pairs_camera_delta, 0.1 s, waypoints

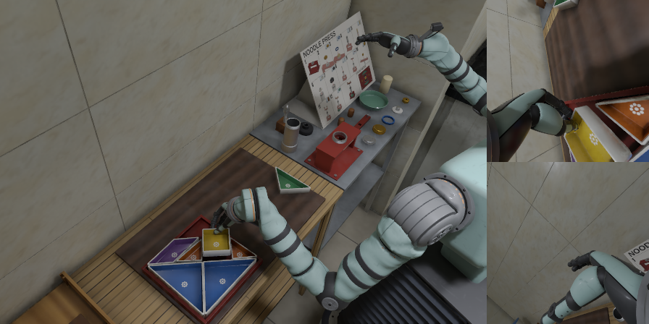R 360 -316 1118, -70 45 -55, -71 -54 46, 81, tips 13 -10 103, 18 89 104, 3 90 105. L -72 183 1106, -53 75 39, 17 55 -82, 0, tips 12 -34 105, 18 -46 106, 3 -46 105. Base. Camera 1015, 4 -68 -73

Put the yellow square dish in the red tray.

R: position x=+0 y=+0 z=+0 rotation rx=+0.0 ry=+0.1 rz=+0.1 | L: position x=-1 y=+21 z=+22 rotation rx=+1.8 ry=-0.7 rz=-0.6 grip=+1 thumb thumb_x=+2 thumb_y=-15 thumb_z=-6 index index_x=-1 index_y=+10 index_z=-4 middle middle_x=+0 middle_y=+4 middle_z=-2 | base forward=+0 left=+0 turn_left=+0.0
